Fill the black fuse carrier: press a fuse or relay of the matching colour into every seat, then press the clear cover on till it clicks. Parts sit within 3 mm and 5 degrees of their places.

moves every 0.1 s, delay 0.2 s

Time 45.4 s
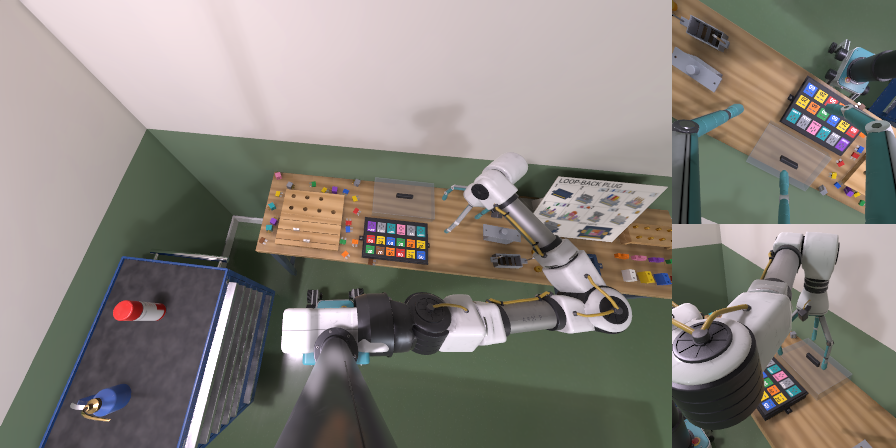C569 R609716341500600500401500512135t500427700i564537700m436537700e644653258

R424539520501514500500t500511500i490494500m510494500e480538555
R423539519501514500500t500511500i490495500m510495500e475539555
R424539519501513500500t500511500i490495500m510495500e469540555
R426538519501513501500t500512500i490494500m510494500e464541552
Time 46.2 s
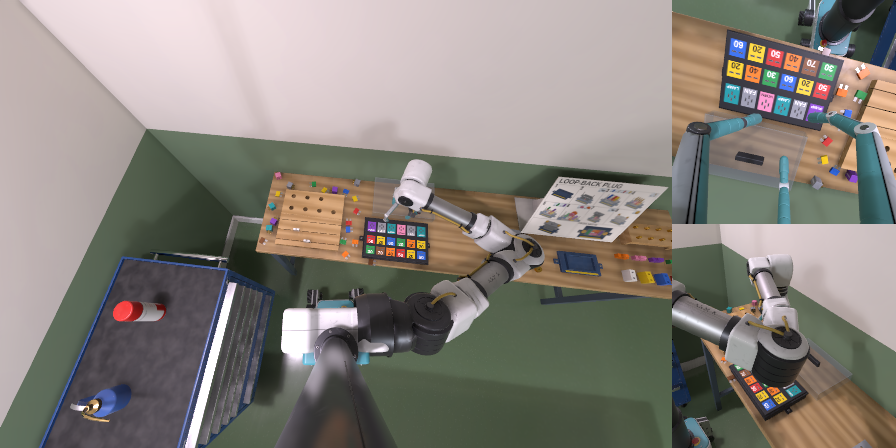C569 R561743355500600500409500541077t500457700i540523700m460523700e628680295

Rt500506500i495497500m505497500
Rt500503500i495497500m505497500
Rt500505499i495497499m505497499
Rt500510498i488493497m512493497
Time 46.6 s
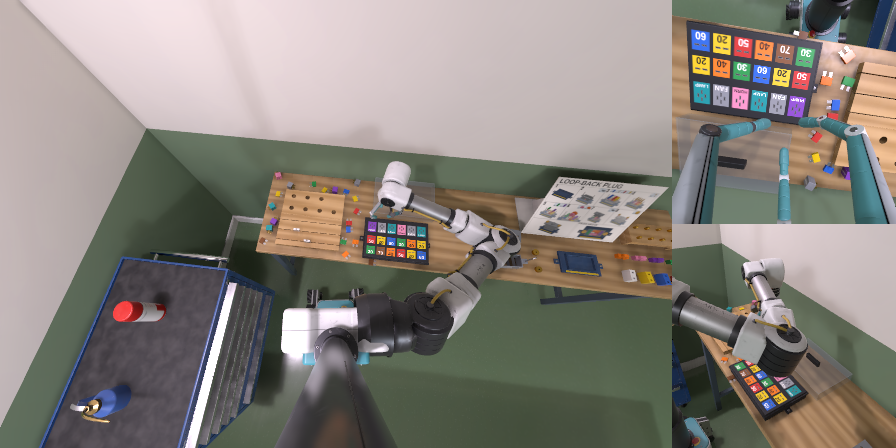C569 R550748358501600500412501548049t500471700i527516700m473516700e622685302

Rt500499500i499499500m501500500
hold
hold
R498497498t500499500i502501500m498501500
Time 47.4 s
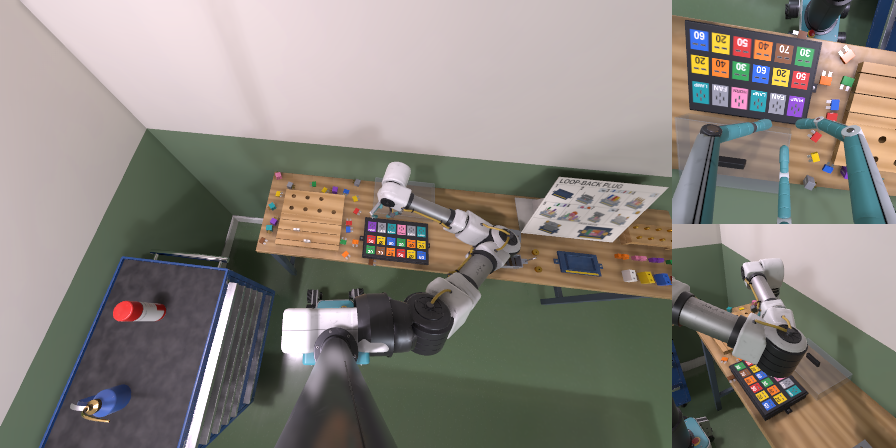C569 R550748357500600500412500548043t500472699i524514699m476514699e622685302

B496502500
B486509500
B472518500
B462524500
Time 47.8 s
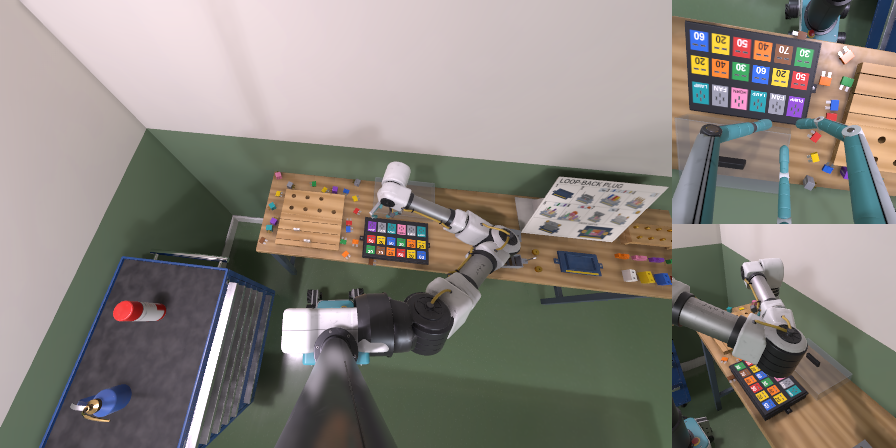C569 R549748357500600500412500548043t500472699i524514699m476514699e621685302

B459526501
B463523501
R499500501 B474516500
hold
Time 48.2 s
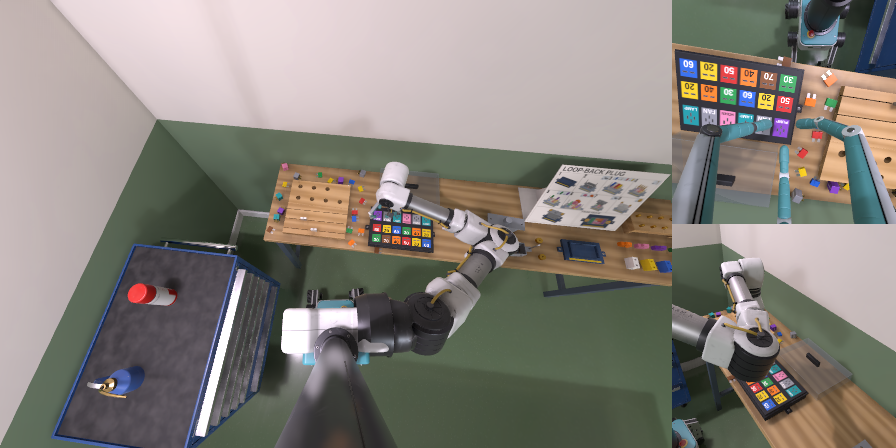C569 R548748358501600501412500547043t500472699i524514699m476514699e621686304

hold
hold
hold
hold
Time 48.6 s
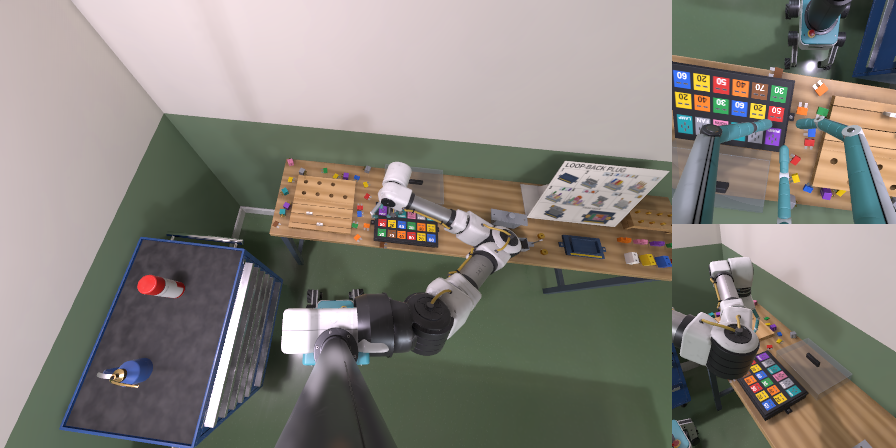C569 R552748358501600500412500547043t500472699i524514699m476514699e625685302

hold
hold
hold
hold
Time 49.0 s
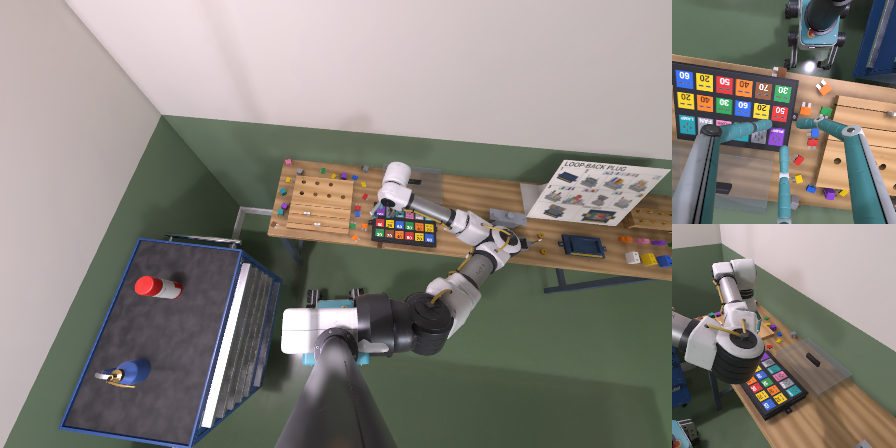C569 R549748357500600500412500548043t500472699i524514699m476514699e621685302

hold
hold
hold
hold
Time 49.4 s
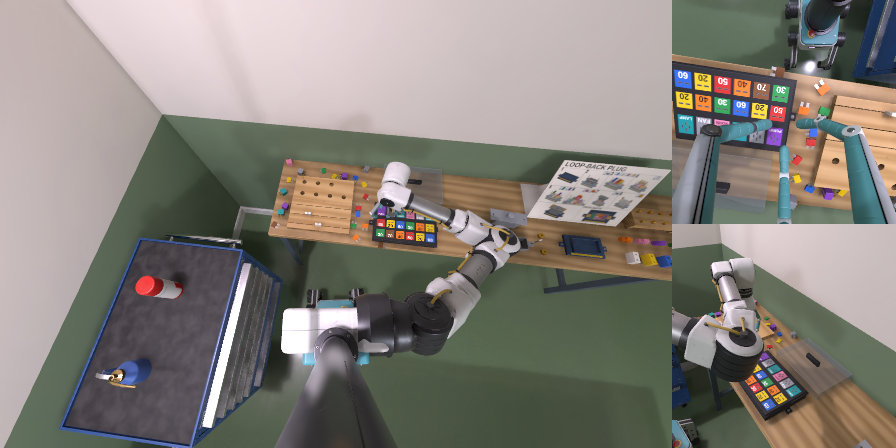C569 R550748357500600500412500548043t500472699i524514699m476514699e622685302

R494503496502496502500t500501500i499499500m501499500
R488508492505491504500t500506498i493496498m507496498
R477518485511482508500t500501500i499500500m501499500
R468526479516474510500
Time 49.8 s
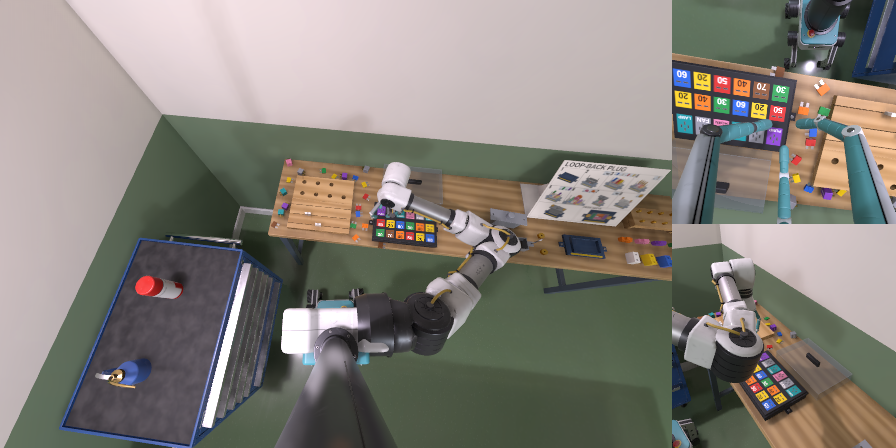C569 R548749357499600502410498544038t500474699i522512699m478513699e622686301

R459535472522466512500
R452540469527462512500
R452540469528463511500
R456536471527467509500
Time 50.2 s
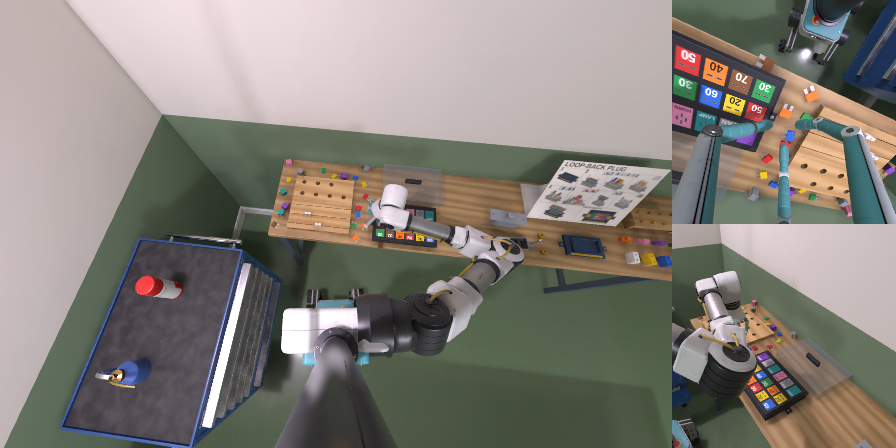C569 R536759351483597520402481510040t500474699i523513699m477513699e626692290

R468531479520476506500
R480526487513486503500
R491517494
R496509497503498501500
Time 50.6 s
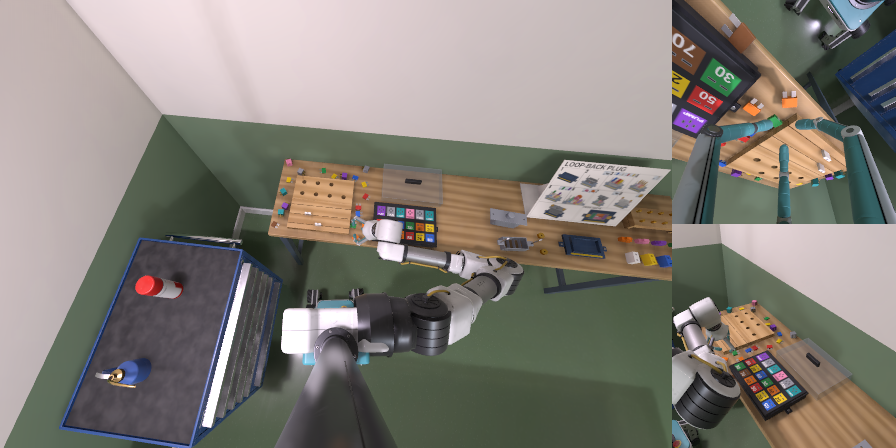C569 R524769345468588535406475477040t500474699i523513699m477513699e628698282

hold
hold
R499499500500500500500
hold
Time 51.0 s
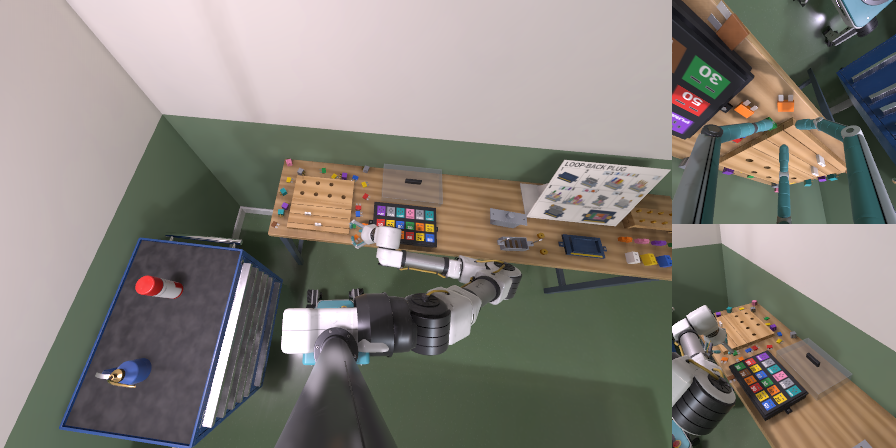C569 R522772344466586537407475473040t500474699i523513699m477513699e628700279

hold
hold
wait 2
Re504488506
Re506480512
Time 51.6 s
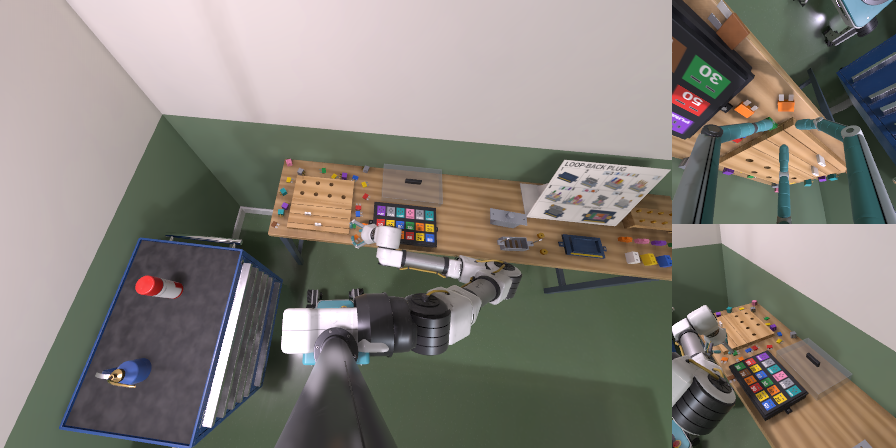C569 R522772345466587537407475473040t500474699i523513699m477513699e628700279

Re507473517
R499499499e506472518
Re505472518
Re504473518
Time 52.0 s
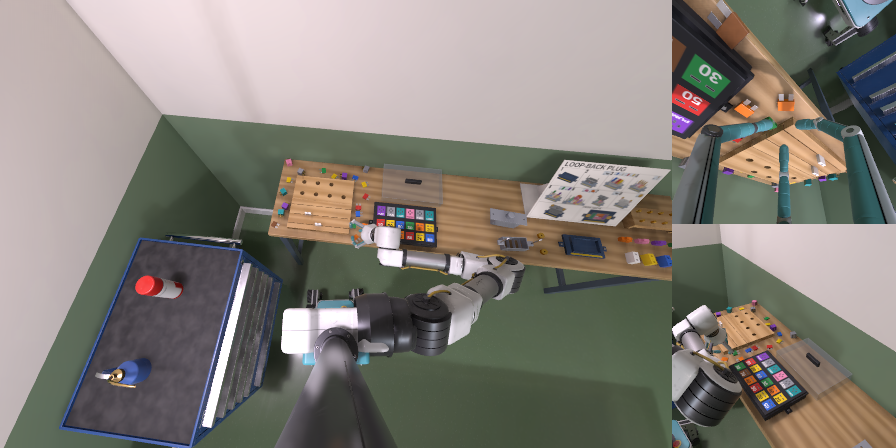C569 R522772345466586537407475473040t500474699i523513699m477513699e629694284

Re503473517
Re502473517
Re501473517
Re500473517
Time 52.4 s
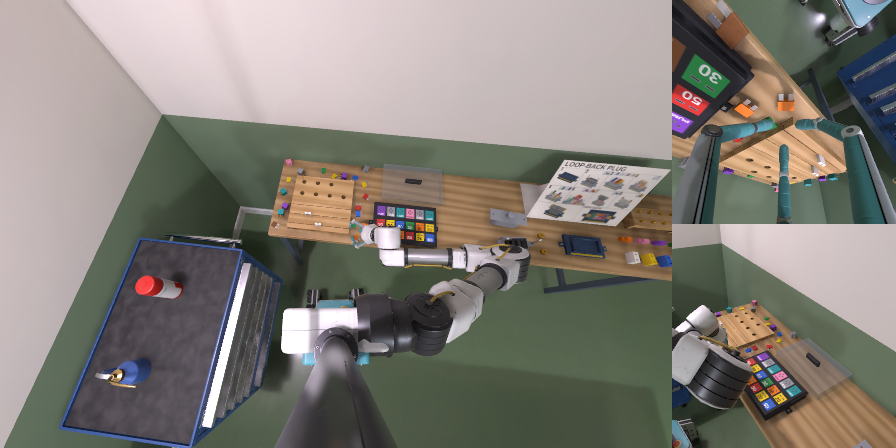C569 R522772345466586537407475473040t500474699i523513699m477513699e629686290

Re499472518
Re498473517
Re497472518
Re496473517
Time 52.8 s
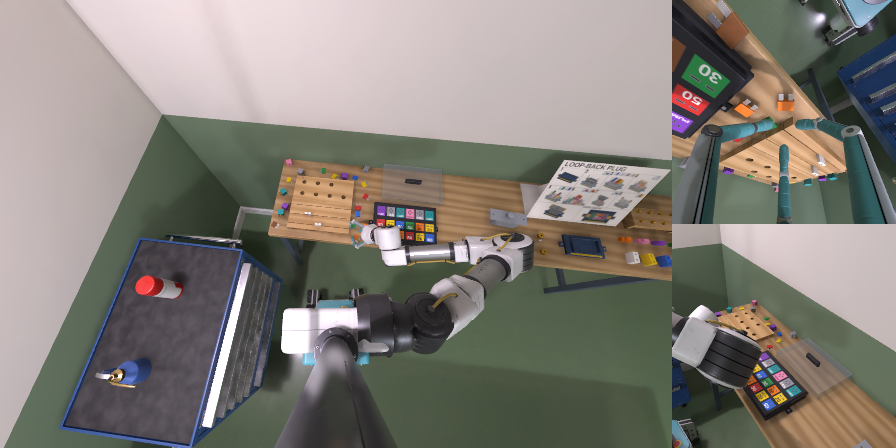C569 R522772345466586537407475473040t500474699i523513699m477513699e629680295

Re496474516
hold
hold
R499499499
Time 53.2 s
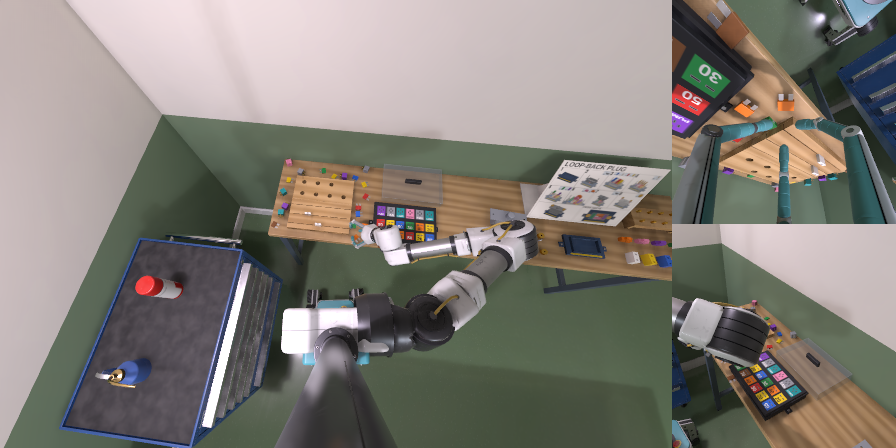C569 R522772344466586537407475473040t500474699i523513699m477513699e626670303

hold
hold
R499505498503500503500
R499511497507500506500e512525473
R501520496509500509500e516536461
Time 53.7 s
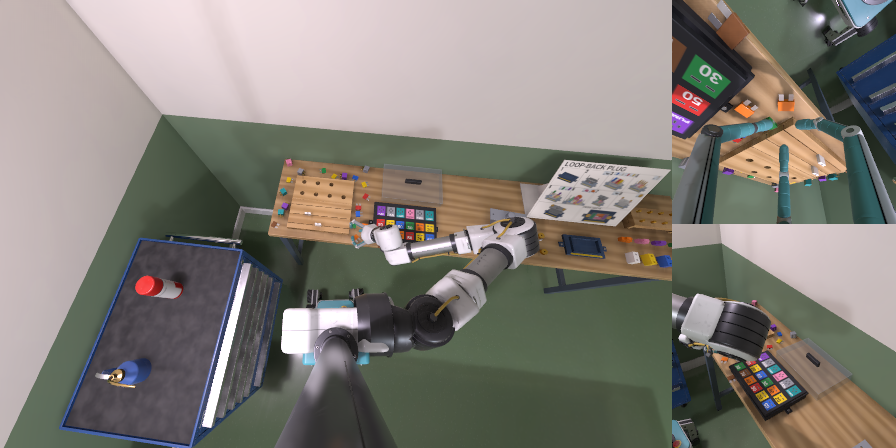C569 R522772344466587537407475473040t500474699i523513699m477513699e626669303

R501523495510500510500e515539457
R502523496508499507500e510531466
R501520496505499504500e505521478
R499512498e502510490
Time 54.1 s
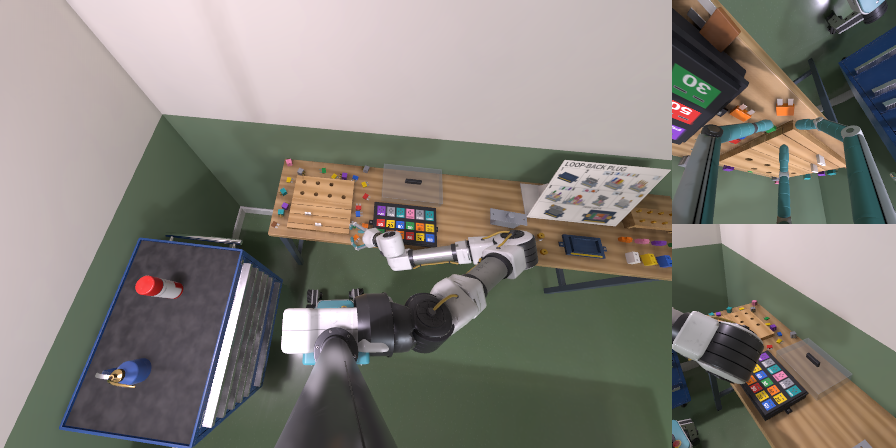C569 R522778344458579544410469470040t500474699i523513699m477513699e630681292

R499506499501500501500e501504495
hold
hold
hold
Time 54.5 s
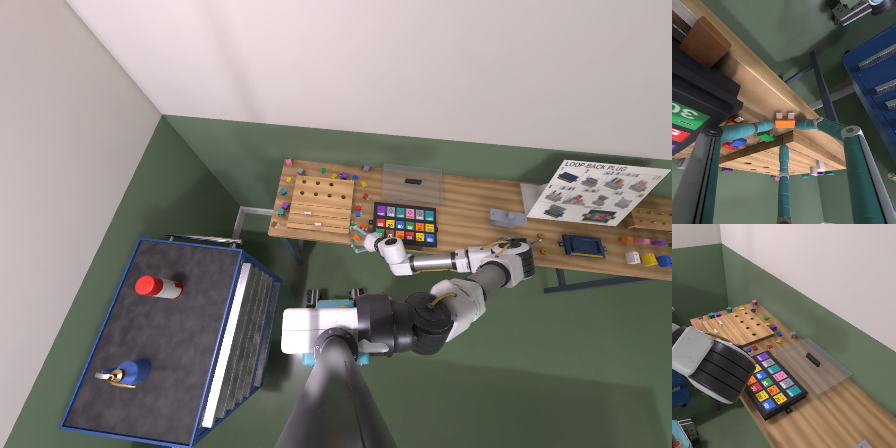C569 R522782344456577546411468468040t500474699i523513699m477513699e630684290

Rt500502500i498499500m502499500
Rt500504500i496498500m504498500
hold
Rt500501500i499499500
Rt500503500i496496499m504498499
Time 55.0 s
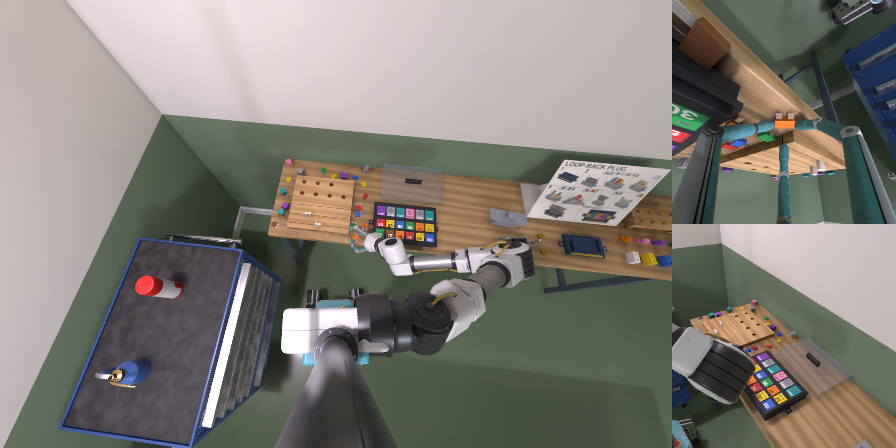C569 R522782344456577547411468468034t500477699i520512699m480512699e630684290

hold
Rt500504499i495496498m504498499
Rt500504499i495496498m503498499
Ri495496499
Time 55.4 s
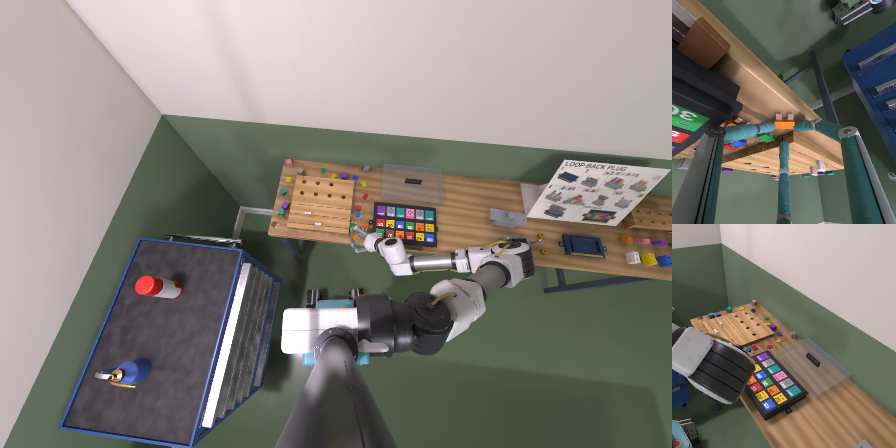C569 R522782344456577547411468468030t500478699i519512699m484510698e630684290

Ri496495499m501499500
hold
R500494500
R501485502500498501500
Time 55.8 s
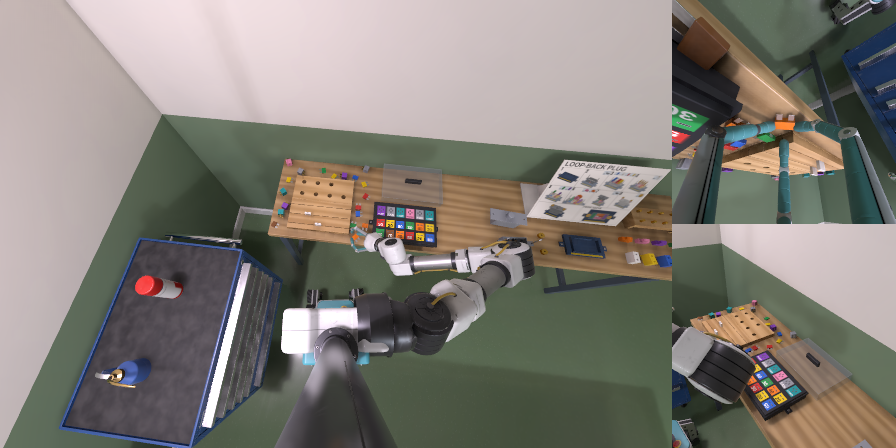C569 R522782344456577547411468468027t500479699i518512699m486508698e630684290

R507480510500491503500
R516480523501480508500
R526483536503470513500
R532484545506465518500
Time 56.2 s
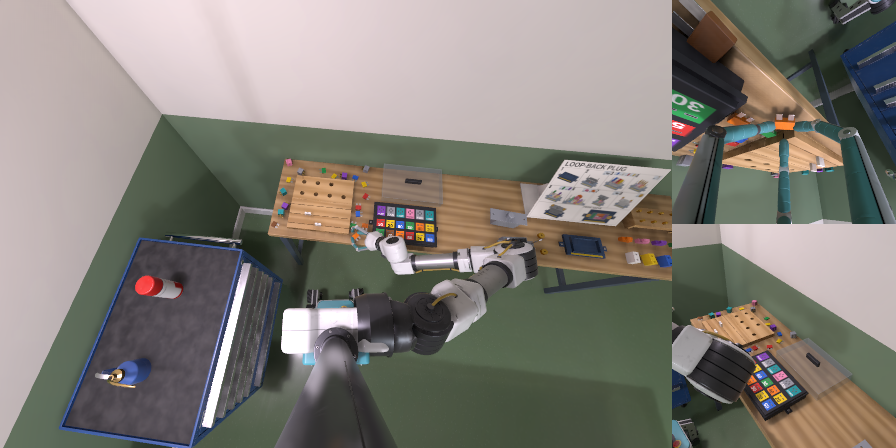C569 R523779345454576545412467466027t500479699i518512699m486508698e631681289

R535484548509464521500i497494499
R533485547511466522500e489503520
R529489541511470521500
R521495530509478517500
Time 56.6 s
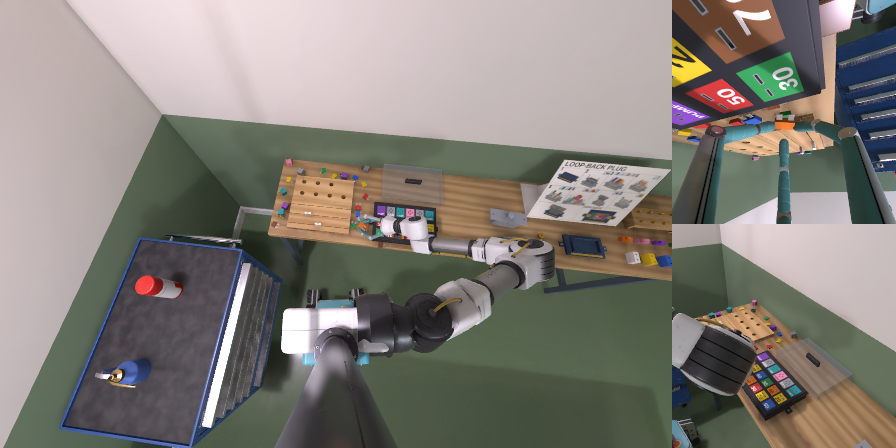C569 R531773359426562526440456433027t500479699i519512699m486508698e633672290

R515502518507487512500
R512505507504494507500
R511504500502498501500
R509499498500500495500
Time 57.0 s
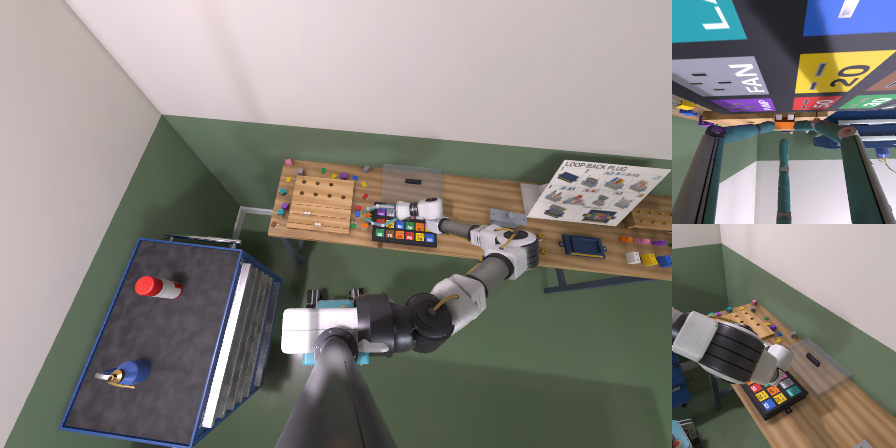C569 R538771367412545511466455417027t500478699i519512700m486508698e628678296

R504494498498500487500
R499489498497500478500e506469503
R497486499496499469500e502458511
R497484499496499462500e495447521
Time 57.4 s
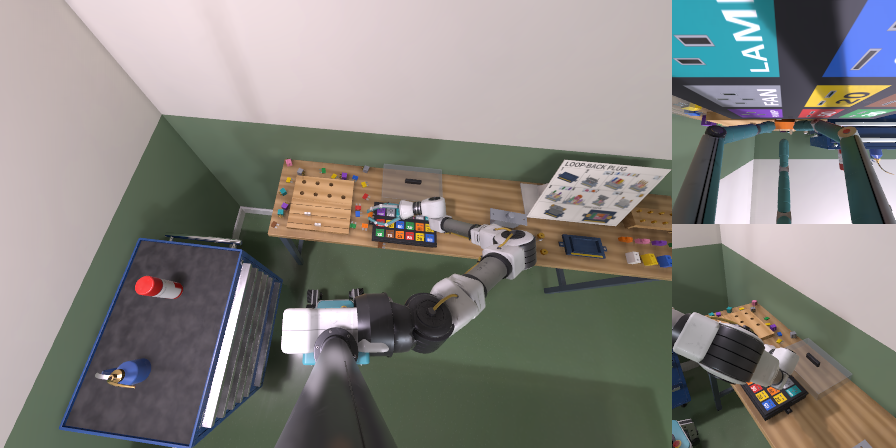C569 R541772367413548511466456417027t500478699i519512700m486508698e628676296

R497485500495499457500e482440535
R498488500495500455500e466435548
R501492501495500455500e453441555
R503496501497501466500e460458542
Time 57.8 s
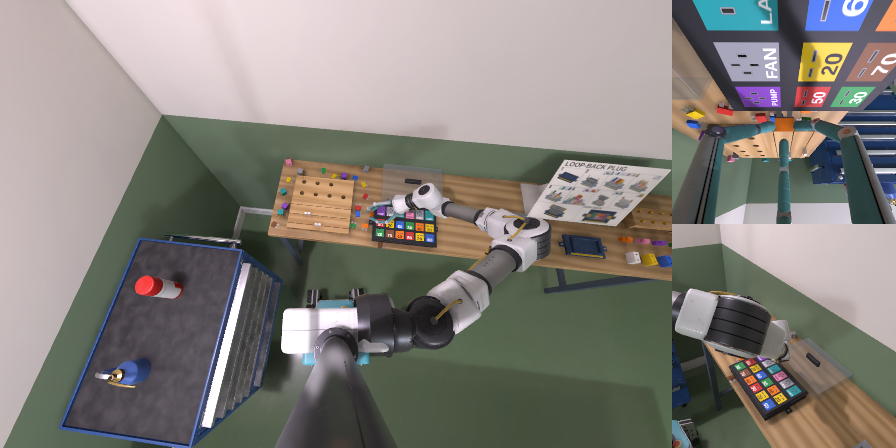C569 R541770367437577507452468418027t500478699i519512700m486508698e627661302

R503496501e476479523
R502491499499502491500e494494505
R503484496499505497500e508499492
R518482492500517497500e524505476
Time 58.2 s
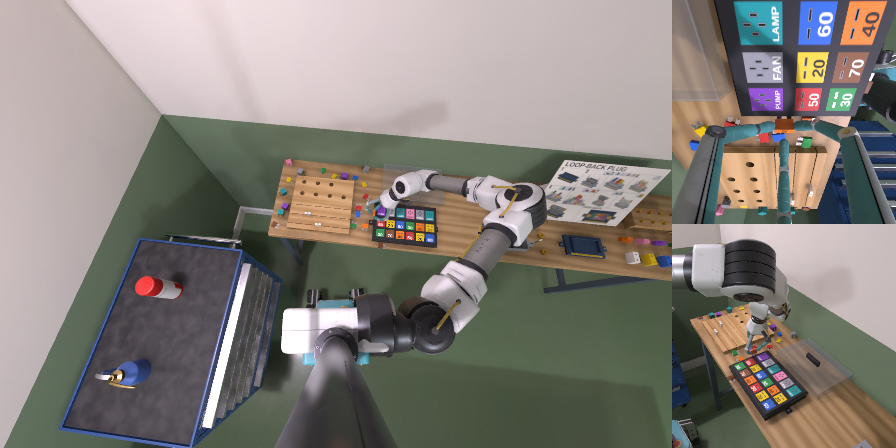C569 R545769367472596504442487420027t500479699i519512700m486508698e617644315

R536485487501533496500e537510460
R554489483503547496500e548517443
R564491480504555497500e551526430
R568491480507559500500
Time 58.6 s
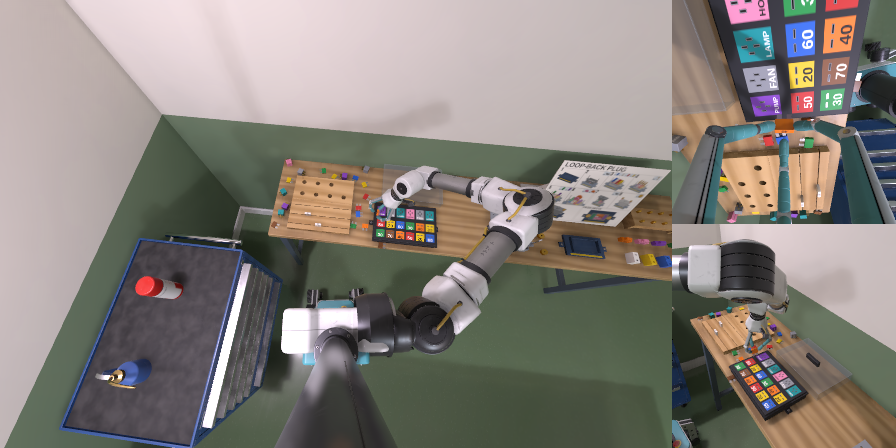C569 R550765365477597508430489430027t500478699i519512700m486508698e622645310

R570491480509560501500
R570490480511560504500
R568491480512558507500
R562493481512553508500
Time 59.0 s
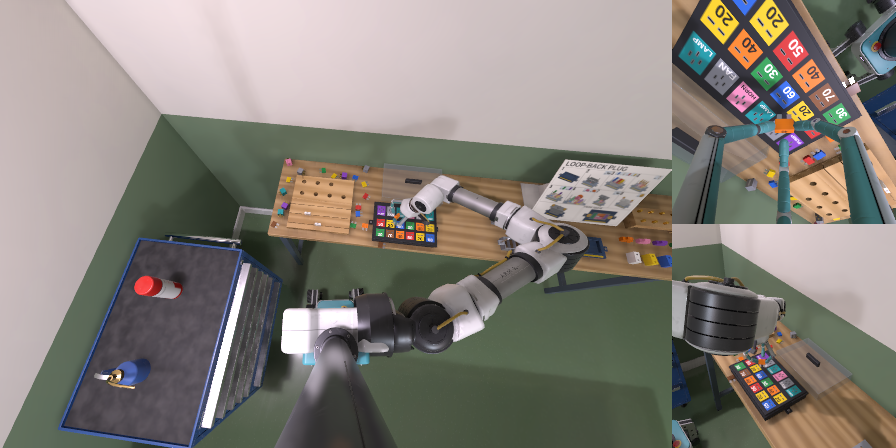C569 R575761360491596528401492493027t500478699i519512700m486508698e639652281

R552497483512545508500
R535504489509531506500
R519511493505518504500
R507510497
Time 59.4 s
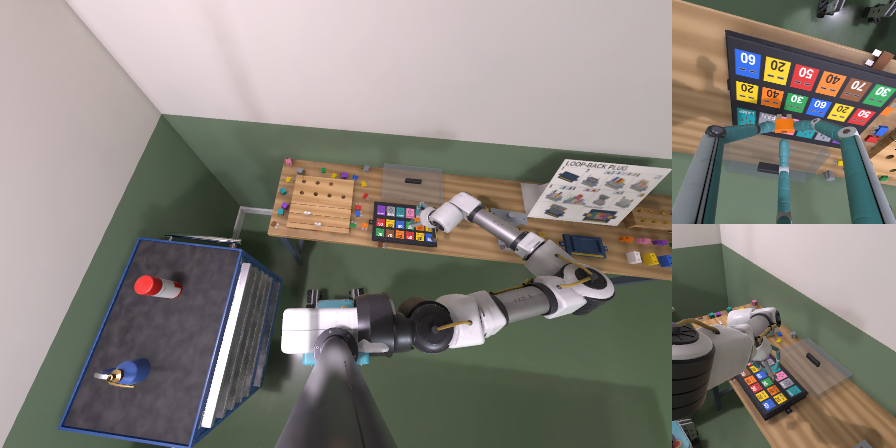C569 R595759356503591542413481546027t500478699i519512700m486508698e644656261

hold
hold
R499499499
hold
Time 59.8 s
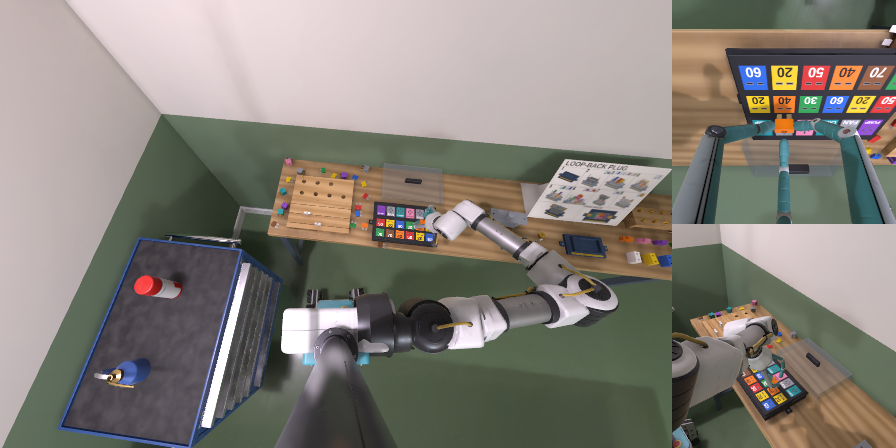C569 R599762355505589545419477555027t500478699i519512700m486508698e644656260

hold
hold
hold
R498499499
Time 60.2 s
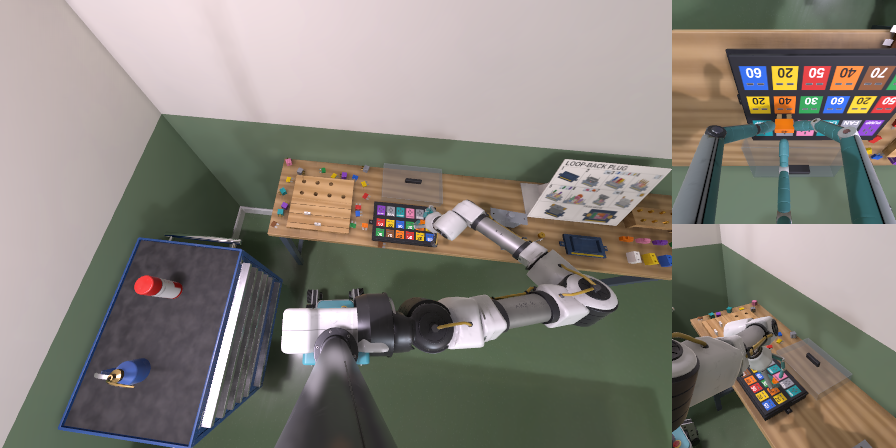C569 R599762355505589544419478555027t500478699i519512700m486508698e644656260

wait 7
R499499499501500500500
Re500503496
hold
Re500502497
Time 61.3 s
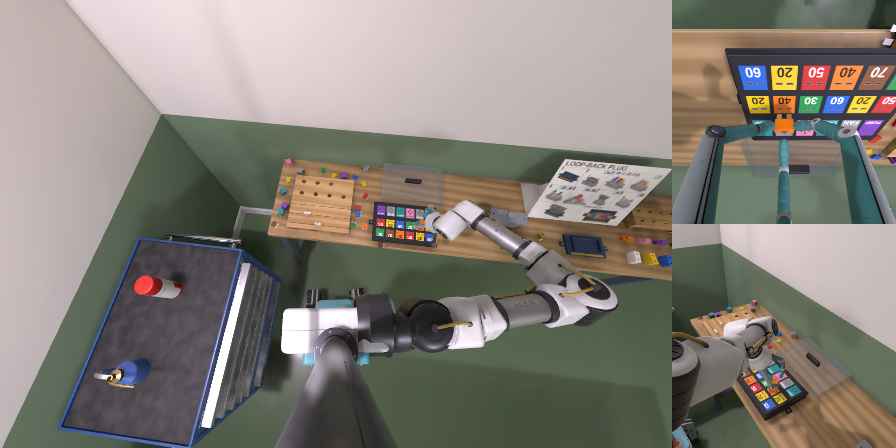C569 R599762355505589545419477555027t500478699i519512700m486508698e644656260

Re500501498
Re500501498
Re500501498
Re500501498
Re500501498
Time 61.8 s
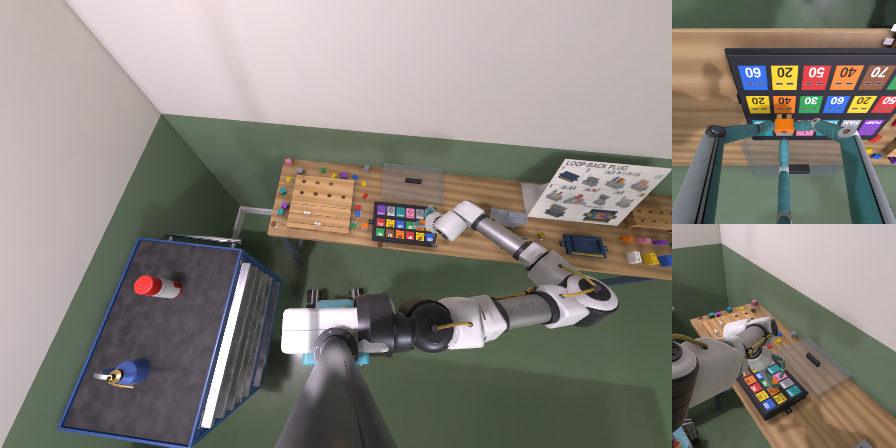C569 R599762355505589545419477554027t500478699i519512700m486508698e644656260

Re500501499
Re500501499
Re500500499
Re500501499
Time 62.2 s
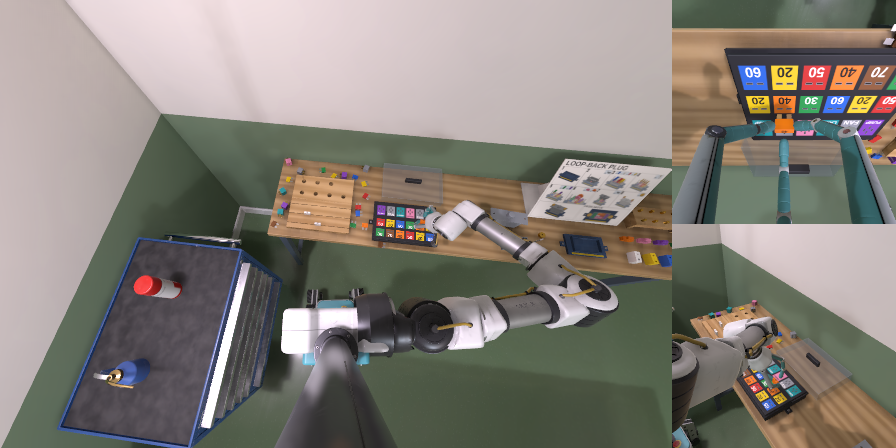C569 R599762355505589545419477554027t500478699i519512700m486508698e644656260

Re500501498
Re500501498
Ri495495498e500501498
Re500501498
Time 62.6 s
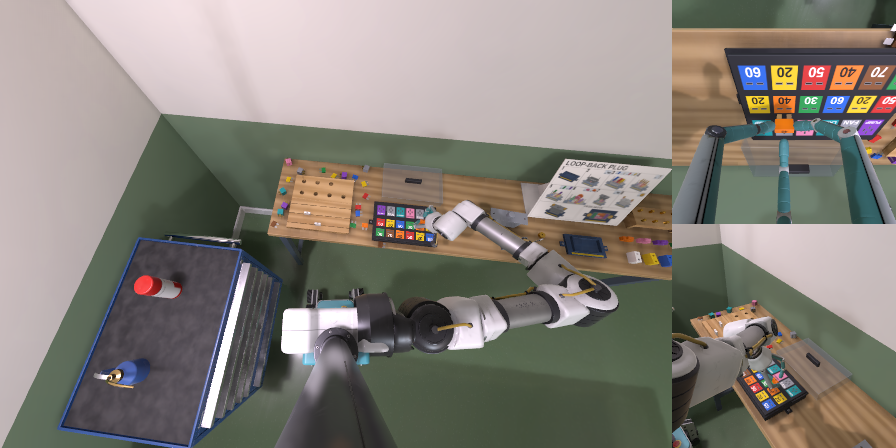C569 R599762355505589545419477554027t500478699i519512700m486508698e644656260

Re500501498
Re500501498
Re500501498
Re500501498
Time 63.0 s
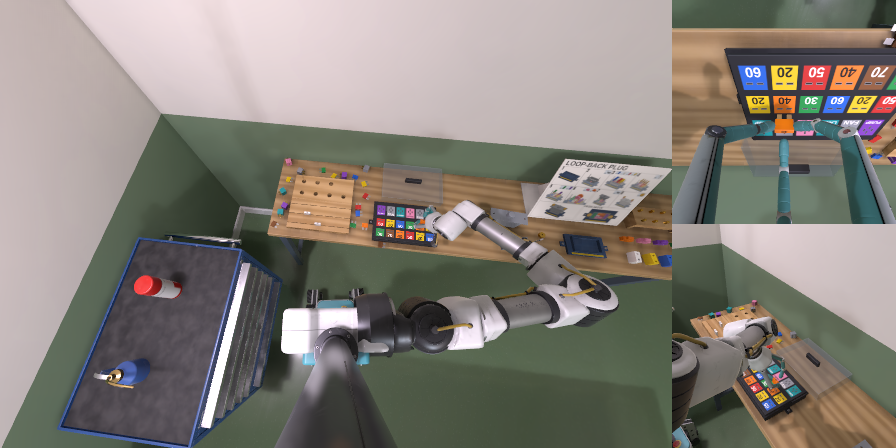C569 R599762355505589545419477554027t500478699i519512699m486508698e644656260

Re500501498
Re500501498
Re500501498
Re500501498
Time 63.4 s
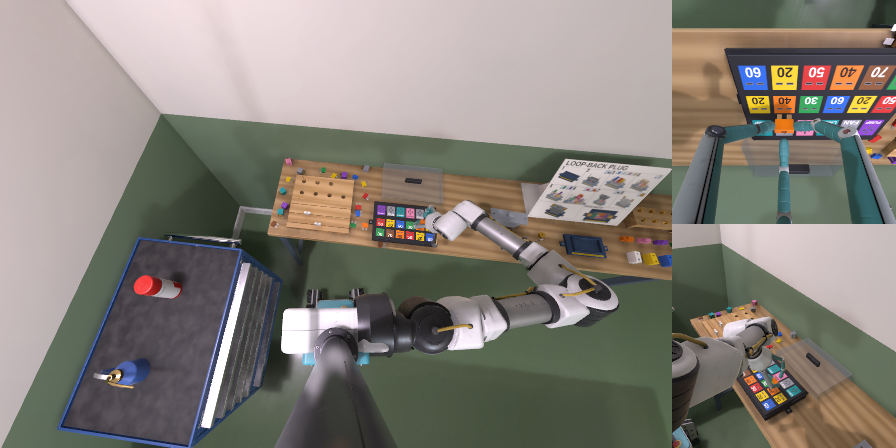C569 R599762355505589545419477554027t500478699i519512699m486508698e644656260

Re500528483
Re500532481
Re499537478
Re499543474
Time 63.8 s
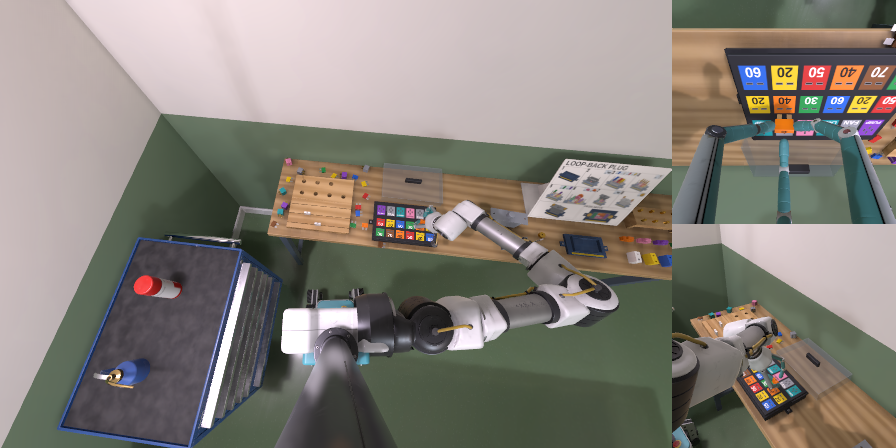C569 R599762355505589545419477554027t500478699i519512699m486508698e644656260

Re498553470
R498498500e500524485
R498500499501500500500
R499501496504500500500
R500497495508500500500i496494498
R501498492511500499500e502493484
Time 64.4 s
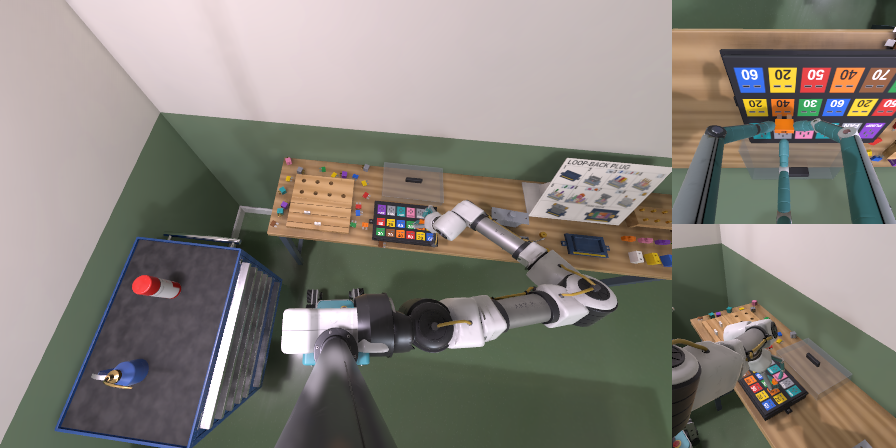C569 R598762355505589545419477554027t500478699i519512699m486508698e644657259

R502499492513500499500e501502483
R503496494512500498500
R500501496
R499500498
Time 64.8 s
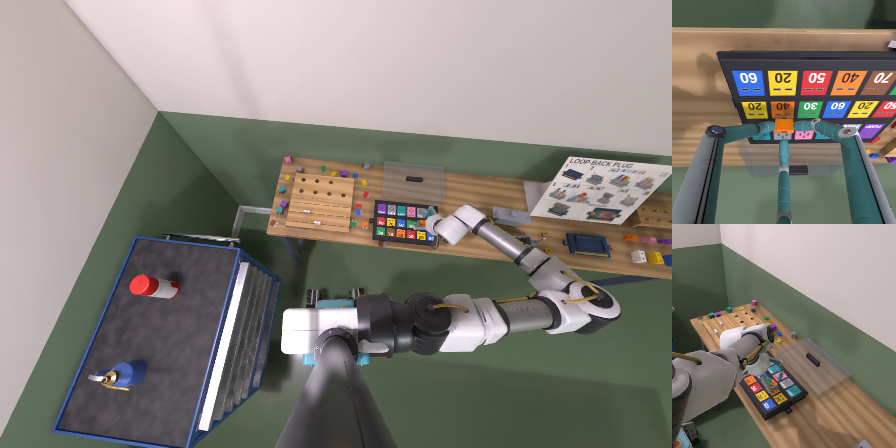C569 R599760354504586551419473552027t500478699i519512699m486508698e645657255

R497498499
R497497500
R497500501
R498502501
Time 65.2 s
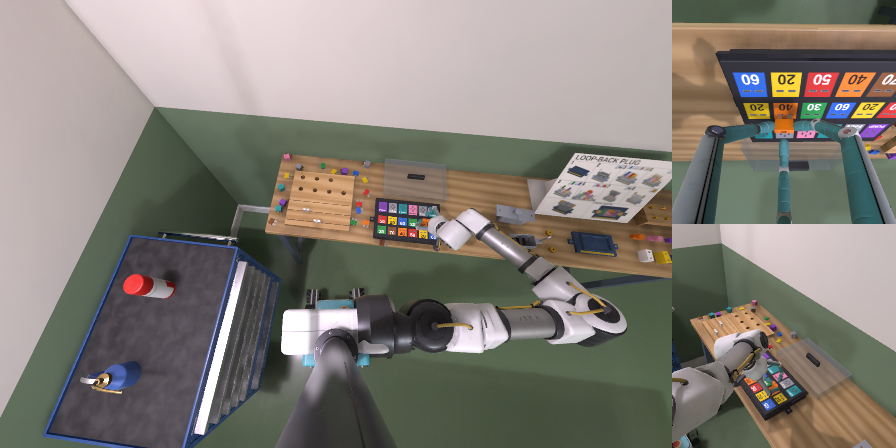C569 R599755354505583555419471551027t500478699i519512699m486508698e645657249

R499502500
R499503499
hold
R498501499
